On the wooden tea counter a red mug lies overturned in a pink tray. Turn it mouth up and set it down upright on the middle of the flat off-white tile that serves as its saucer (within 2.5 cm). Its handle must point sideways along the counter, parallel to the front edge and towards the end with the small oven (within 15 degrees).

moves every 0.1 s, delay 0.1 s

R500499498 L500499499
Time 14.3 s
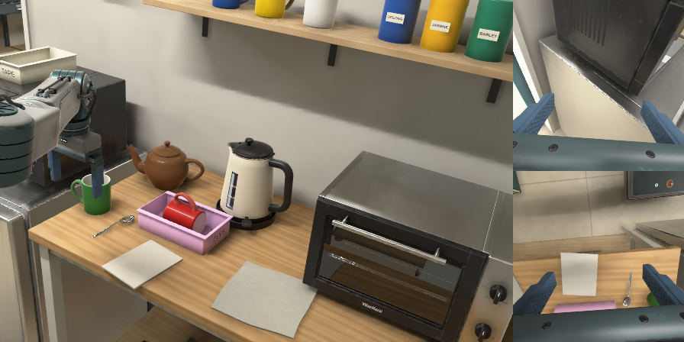C527 R412637486500600500412500548110e417571396 L222664657587547517521496402110e165629558

R502503501502498499500
R506509507505495499500
R511518515509491497500
R515526523513488495500
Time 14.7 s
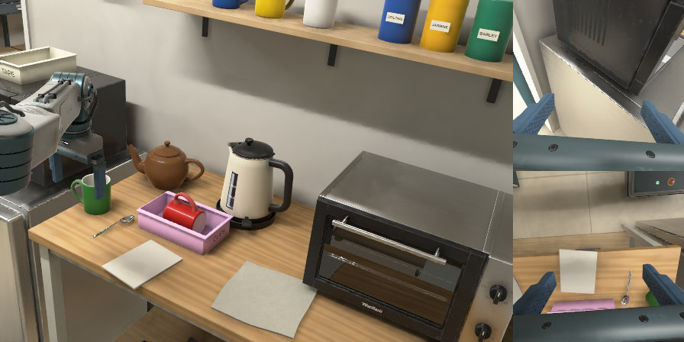C527 R414639488501600505410499544110e416578395 L222664657587547517521496402110e165629558

R519529528514485493500
R521528530513483491500 L499498499
R522522529510482488500
R524516528507482486500
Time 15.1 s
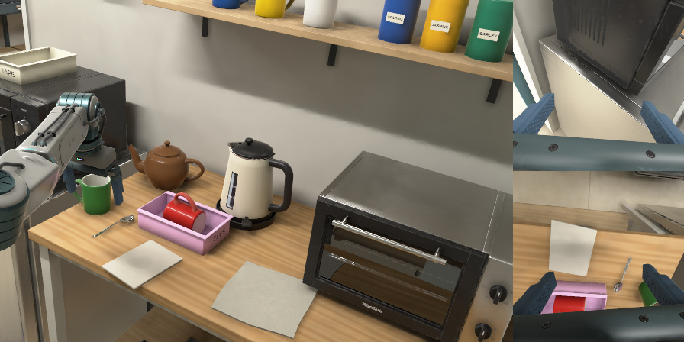C527 R421649498508598520404503527110e410602397 L222664657586547517521496402110e165629558

R526508527502482485500
R526501526498481485500
R527497526495481485500 L500499499
R526495527493482485500
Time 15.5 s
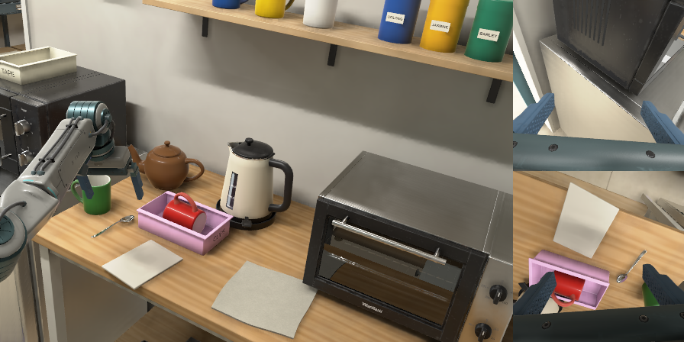C527 R429651505518596523402517508110e405618404 L222664657586547517521496402110e165629558

R526494529491482486500
R525494530489482487491
R524495530488482487500
R523496529487483488482
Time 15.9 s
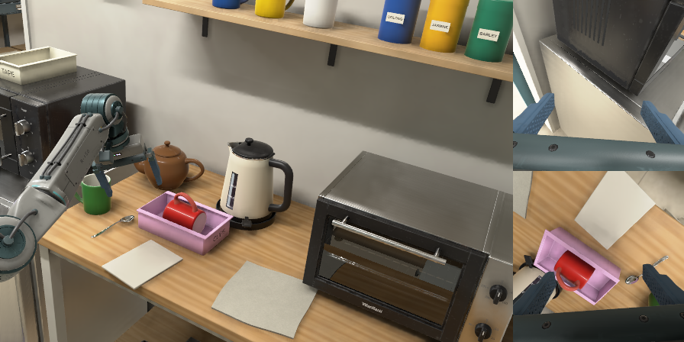C527 R440650516530594516407532481110e398636429 L222664657586547517521496402110e165629558

R521497528486483489500
R520498528485484489477
R519501528484484489500
R518503528484485489491
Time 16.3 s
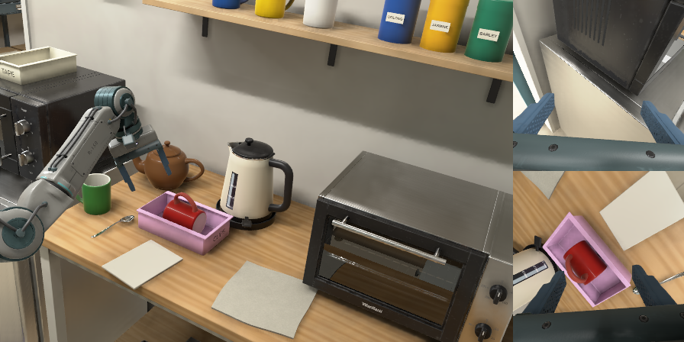C527 R447650526538592507417537458084e392643450 L222664657586547517521496402110e165629558

R517506527483486490500
R516508525483486490491
R515510523482486490500
R514511521482486490500
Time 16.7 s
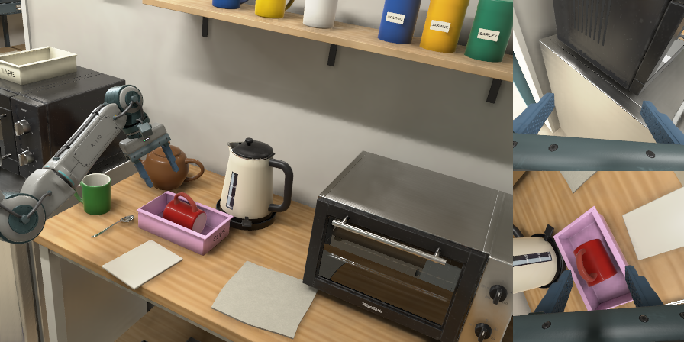C527 R452652534546589497428535441066e387644463 L222664657587547517521496402110e165629558

R513513519482487490500
R512514518482487490500
R511514515483488491500
R509513513484489492500
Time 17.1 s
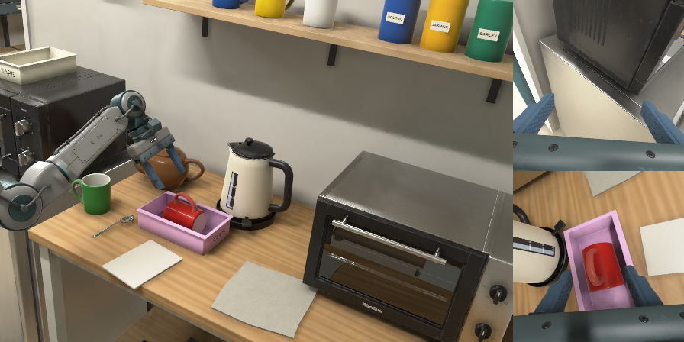C527 R457658541557581485443526422066e379645478 L222664657587547517521496402110e165629558

R507510509487491493500
R505507506491493495500
R504503502494496497500
hold
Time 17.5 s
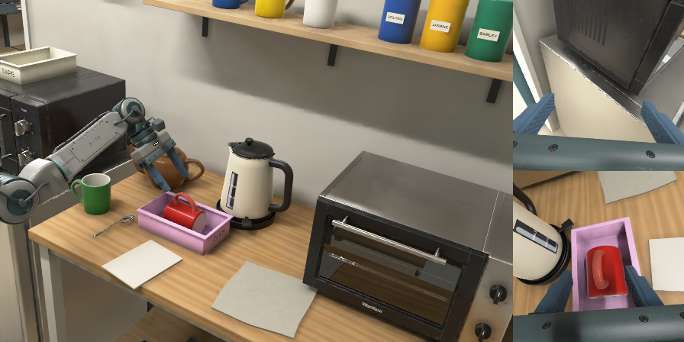C527 R459661544563575480452518414066e376645482 L222664657587547517521496402110e165629558

R501500499
hold
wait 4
R501498497
hold
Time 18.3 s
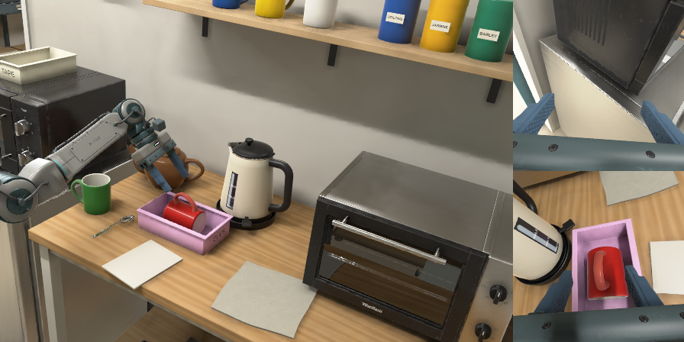C527 R459661544563575480452517414066e376644482 L222664657587547517521496402110e165629558

hold
hold
R501501499500500500489
R506507499496500502500
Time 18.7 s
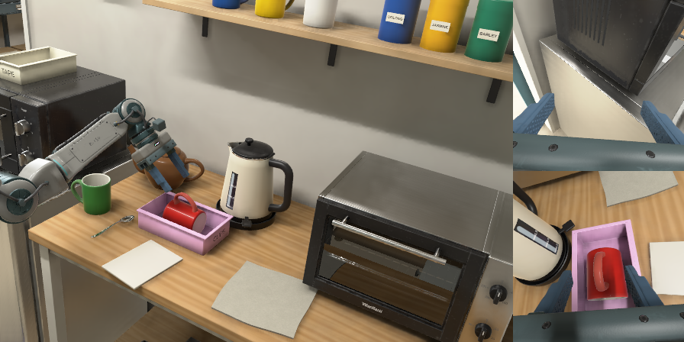C527 R459661544563575480452517414066e376645482 L222664657587547517521496402110e165629558

R512514499492500504478
R519522496488500506500
R523526493488500506467
R521526491491499504500
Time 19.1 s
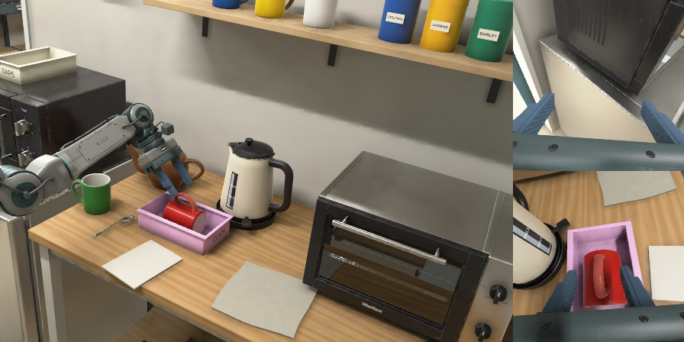C527 R464667543559576471451505413033e379640486 L222664657587547517521496402110e165629558

R517520491
R511513492
R507507494
hold
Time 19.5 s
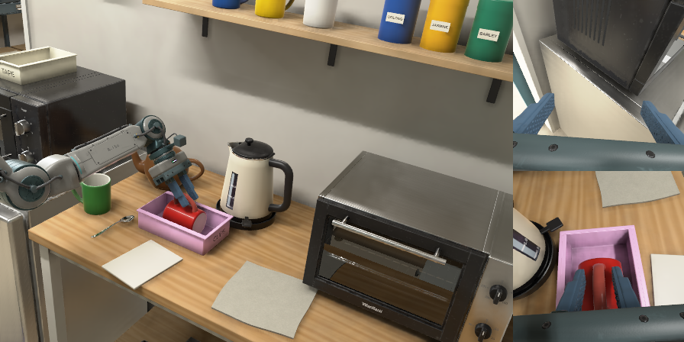C527 R469673541558575469452500412033e382638486 L222664657587547517521496402110e165629558

hold
hold
R500499499500500500467
hold
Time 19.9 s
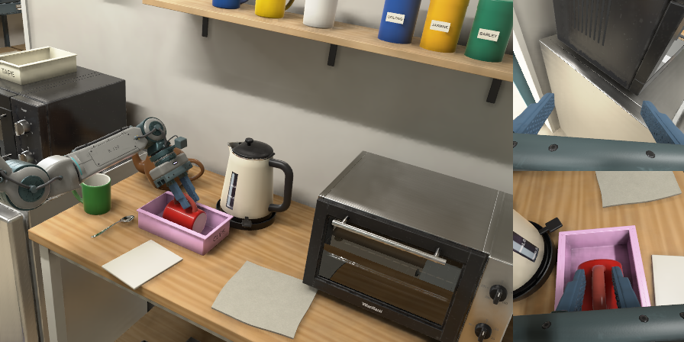C527 R469674541558575469452500412033e382638486 L222664657587547517521496402110e165629558

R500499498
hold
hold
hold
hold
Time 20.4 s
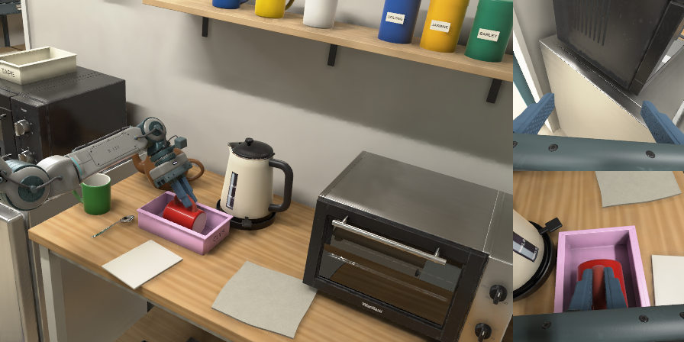C527 R469674540558575469452500412014e382638486 L222664657587547517521496402110e165629558

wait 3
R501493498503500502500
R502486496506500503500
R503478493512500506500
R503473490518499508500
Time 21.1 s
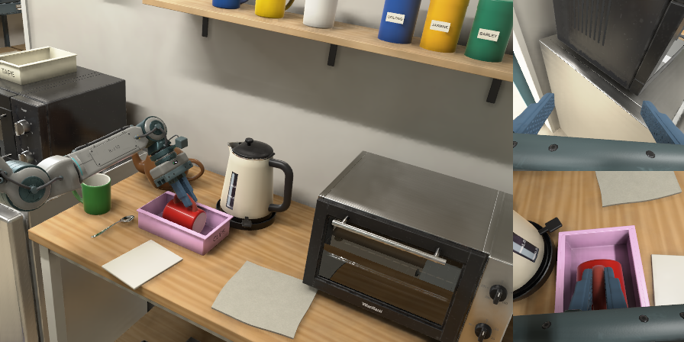C527 R470672540556578472452503412014e384639483 L222664657587547517521496402110e165629558

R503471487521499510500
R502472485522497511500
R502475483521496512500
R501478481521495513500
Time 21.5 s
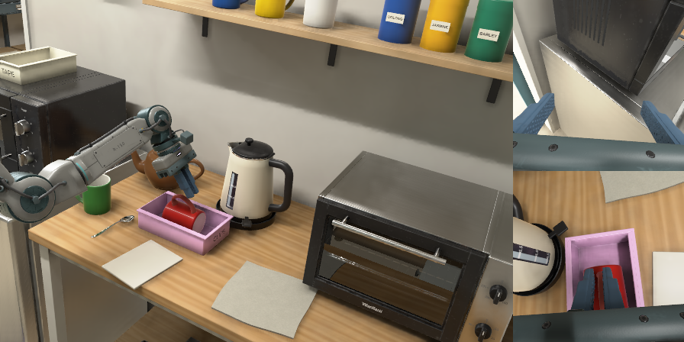C527 R470663536548587492453519414000e392639469 L222664657587547517521496402110e165629558

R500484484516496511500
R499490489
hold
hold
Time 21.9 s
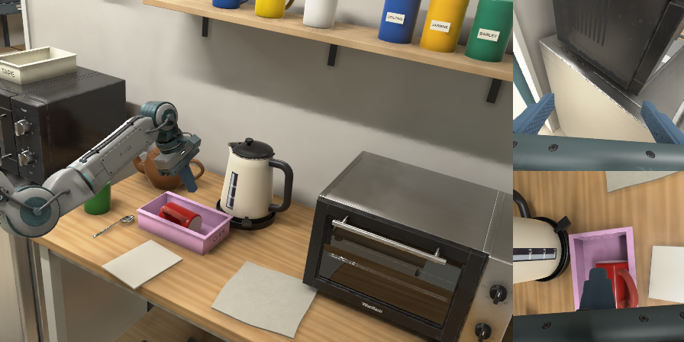C527 R470658532539592510454528416000e397636458 L222664657587547517521496402110e165629558

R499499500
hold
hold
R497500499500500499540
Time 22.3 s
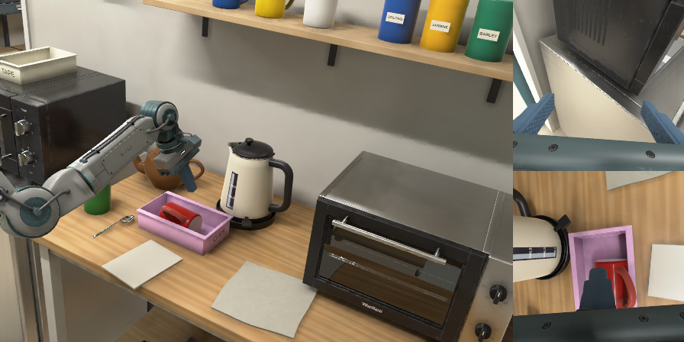C527 R470658532538592510454528416000e397636458 L222664657587547517521496402110e165629558

R493501500500501498540
R489503502499501497540
R486504504499502495540
R483505505499502494540
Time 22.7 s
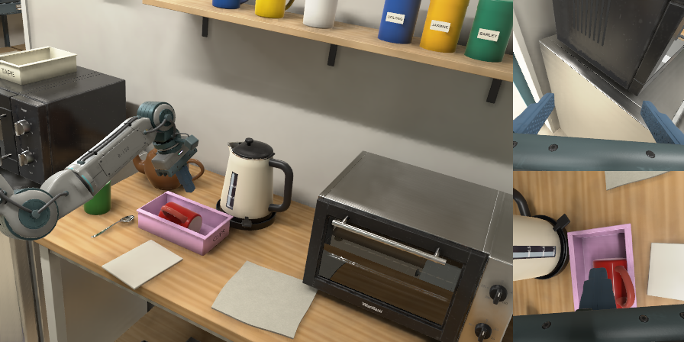C527 R468659532540591509454529416008e396638458 L222664657587547517521496402110e165629558

R481506505498503492540
R480510505497504489540
R481513506496506486537
R486516505496507482500
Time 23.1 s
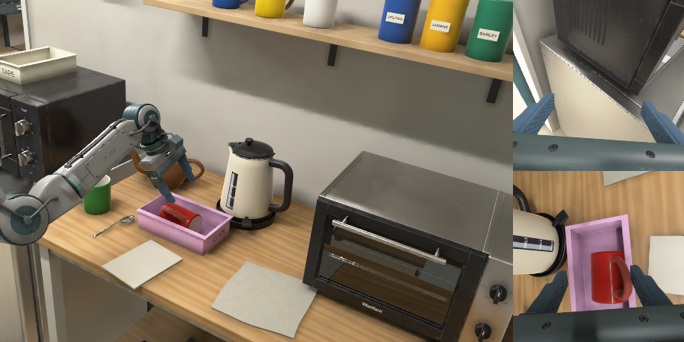C527 R462662535550587505454531417098e386645461 L222664657587547517521496402110e165629558

R494518504495507480500
R505520501496507482500
R513521499497505486500
R517520497498503491500
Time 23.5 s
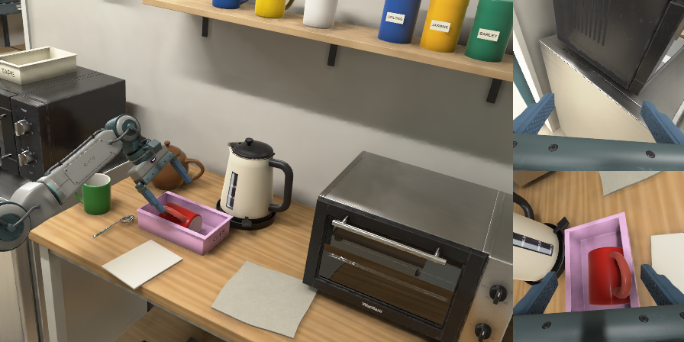C527 R460667536565576496454535419105e378650465 L222664657587547517521496402110e165629558

R517517497
R514512497
R510507498
hold
